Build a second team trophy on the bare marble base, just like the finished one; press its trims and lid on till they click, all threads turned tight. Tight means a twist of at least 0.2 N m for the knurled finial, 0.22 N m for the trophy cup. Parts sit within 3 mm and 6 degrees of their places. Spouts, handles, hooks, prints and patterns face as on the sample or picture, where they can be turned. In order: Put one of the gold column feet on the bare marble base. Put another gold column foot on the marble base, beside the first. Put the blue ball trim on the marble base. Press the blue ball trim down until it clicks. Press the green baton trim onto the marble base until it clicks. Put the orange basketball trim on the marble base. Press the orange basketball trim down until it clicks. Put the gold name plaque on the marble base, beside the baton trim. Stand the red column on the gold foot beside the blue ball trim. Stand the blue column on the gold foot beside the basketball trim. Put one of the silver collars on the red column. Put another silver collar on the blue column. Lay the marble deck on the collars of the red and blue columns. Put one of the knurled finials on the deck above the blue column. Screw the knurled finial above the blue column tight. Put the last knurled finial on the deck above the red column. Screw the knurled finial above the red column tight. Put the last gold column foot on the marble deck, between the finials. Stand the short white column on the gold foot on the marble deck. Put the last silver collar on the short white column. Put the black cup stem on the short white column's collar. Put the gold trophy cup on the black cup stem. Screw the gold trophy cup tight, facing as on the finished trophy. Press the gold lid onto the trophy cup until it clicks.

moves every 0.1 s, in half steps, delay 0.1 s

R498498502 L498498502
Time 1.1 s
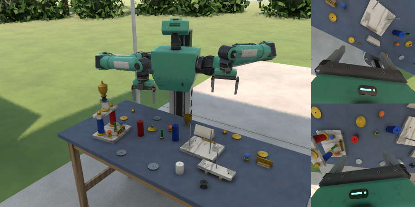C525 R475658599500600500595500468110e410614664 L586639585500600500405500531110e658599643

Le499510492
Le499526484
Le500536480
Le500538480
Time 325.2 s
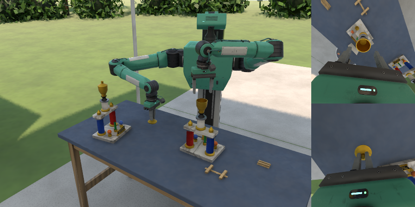C525 R487694622500600500445500417013e427629691 L554625559500600499400500491071e645582584

R539406466500502500500 L586488523502500502500e581500507
R544410461 L599496528e594504511
R545412459 L601500530
R545414459e528456432 L601506530
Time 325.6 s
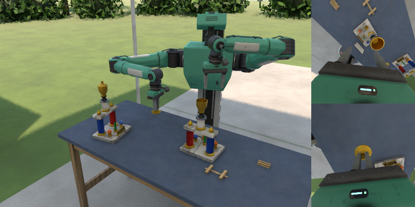C525 R495674614500600500444500417013e431622678 L573623564499600500400499491071e665582587

R545414459500502500500 L601516530
R547414457 L599530530
R547416459 L593540528
R547416457 L588552526
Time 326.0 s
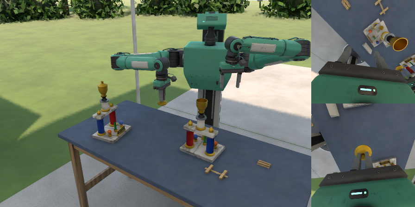C525 R506653603500600500443500418013e438613664 L596629571499600499400499491071e686588592

R547418457500502500500 L584558525e579538530
R552422452e552450440 L582562525
R556430449e559430446 L578560524
R561440444498502500500e565438445 L575558523
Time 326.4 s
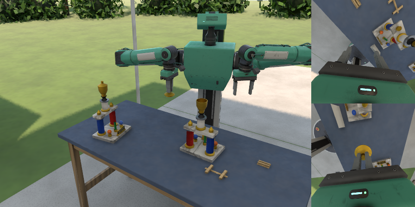C525 R515638594500600501442501418013e449601652 L612641575499600499400499491071e704597600

R564448439e570458440 L567552522
R568460437498502500500 L550540517
R569468434500502500500 L532526510
R573478432500502500500 L513510506
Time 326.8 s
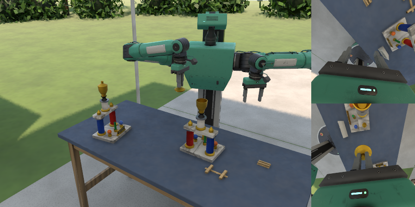C525 R529628580500600500441500419013e465593639 L625651578499600500400499491071e714604607

R572484430498502500500 L503500504
R571488432
R566492437498502500500
R552506452
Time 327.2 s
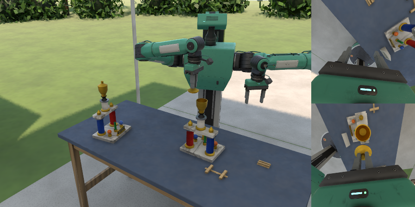C525 R545625565499600501440500420013e484591627 L626652579500600500400500491071e714605607

R535522467
R514532485
R503532495
R498518502
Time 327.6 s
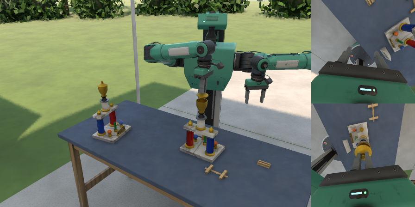C525 R552630558499600500440499420013e490594624 L626652579500600500400500491071e714604607

L498498502500502500500
hold
R498498502
hold
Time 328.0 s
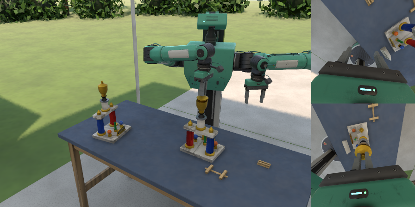C525 R552632558499600500440499420013e490594624 L626652579500600500400500492071e714605607

hold
R497498505
R495498505 L497498505
hold
L496498503
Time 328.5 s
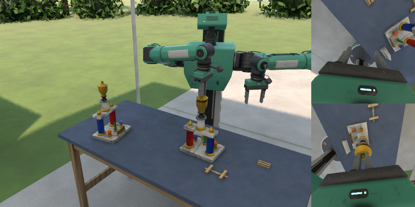C525 R551632558499600500440499420013e489594624 L626652579500600500400500492071e714604607

hold
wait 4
R498500502
R498506502
R498510502
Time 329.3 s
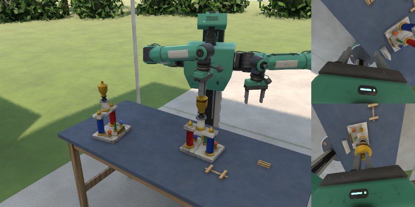C525 R551632558499600500440499420013e489595624 L625652579500600500400500492071e714604607

R499510504
R499510504
R498508502
R498506502
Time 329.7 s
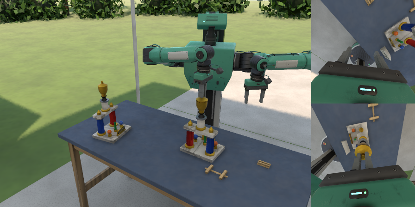C525 R551635558499600500440499420013e488596624 L625652579500600500400500492071e714604607

R498498502
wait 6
R499500504
R499506504
R498510502
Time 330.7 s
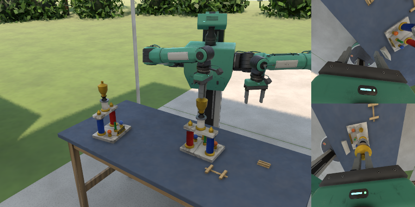C525 R551635558499600500440499420013e488596624 L625652579500600500400500492071e714604607

R498514502
R498518502
R498522502
R498526502
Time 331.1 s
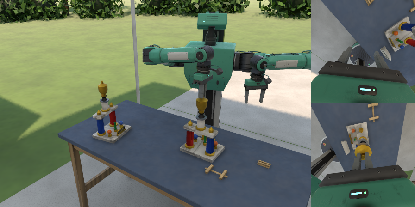C525 R551635558499600499440499420013e488596624 L625652579500600500400500492071e714604607

R498528502
R498532502
R498536502502500500500
R498540502
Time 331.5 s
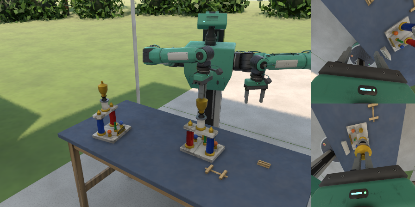C525 R551636558499600499439499421013e488597624 L625652579500600500400500492071e714604607

R498540502
R498544502
R498500500500500500500
L498500498
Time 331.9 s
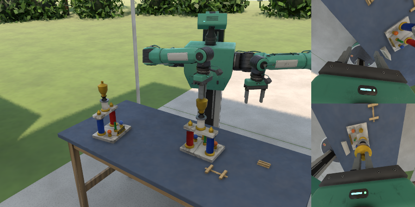C525 R551636558500600499439499421013e488597624 L626652579500600500400500492071e714605607

R498500502
hold
hold
hold
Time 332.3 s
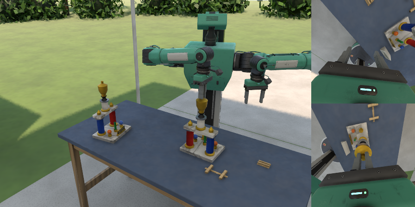C525 R551636558500600500439499421013e488597624 L625652579500600500400500492071e714605607

R498500502500500500514
hold
hold
hold
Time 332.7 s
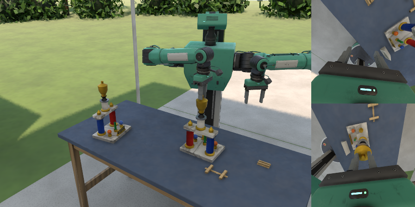C525 R551636558500600500439499421027e488597624 L625652579500600500400500492071e714604607

hold
R499498504
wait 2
R499482504
R499460504
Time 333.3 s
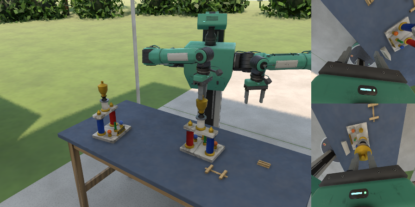C525 R551635558500600500439500421027e488596624 L625652579500600500400500492071e714604607

R501434504
R499420504500500500533
R496420509e521446512
R491432516e510444519
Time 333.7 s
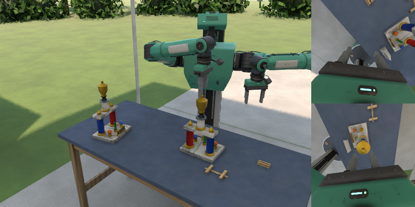C525 R551618559500600500439499421060e491587626 L625652579500600500400500492071e714604607

R478454535e484458523
R465474553e456464537
R454488572e435474545
R448492583e425488546
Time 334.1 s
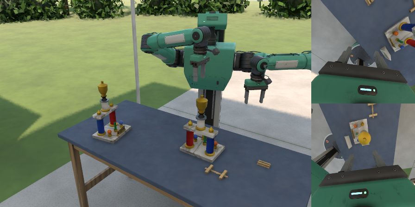C525 R545613569500600499439499421060e482579634 L625652579500600500400500492071e714604607

R450496582e429498544
R455496573
R468496557
R478498537
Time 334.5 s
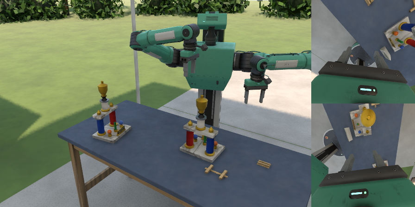C525 R535612585500600499439499421060e468578644 L625652579500600500400500492071e714604607

R489498518
R495498507
hold
hold
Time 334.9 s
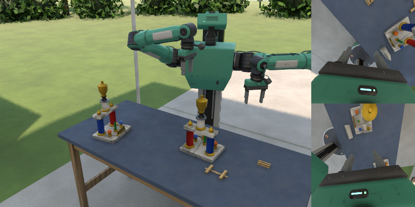C525 R534612586500600500439500421060e467578645 L625652579500600500400500492071e714604607

hold
hold
hold
hold
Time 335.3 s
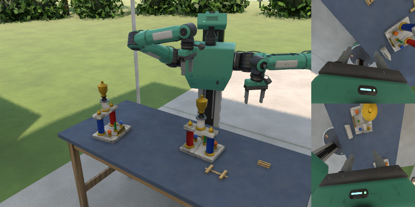C525 R534612586500600500439500421060e467578645 L625652579500600500400500492071e714604607

hold
hold
hold
hold
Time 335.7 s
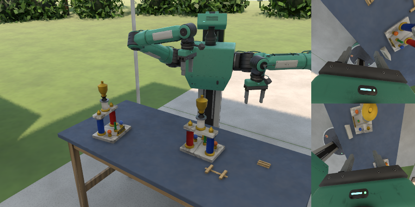C525 R534612586500600500439500421060e467578645 L625652579500600500400500492071e714604607

done
